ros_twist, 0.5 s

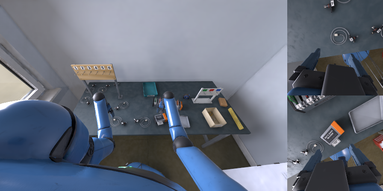R 583 23 180, 0 0 -100, 0 -100 0, 94. L 396 475 182, 0 0 -100, 0 -100 0, 94. Base. Camera 107 26 918, 61 24 -75, 36 -93 0

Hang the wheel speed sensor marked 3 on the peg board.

right_twist: {linear: {x: 0.000, y: 0.000, z: 0.000}, angular: {x: 0.00, y: 0.00, z: 0.00}}
right_gripper: {position: 0.094}
left_twist: {linear: {x: 0.000, y: 0.000, z: 0.000}, angular: {x: 0.00, y: 0.00, z: 0.00}}
left_gripper: {position: 0.094}
cmd_vel: {linear: {x: 0.000, y: 0.001}, angular: {z: 0.000}}
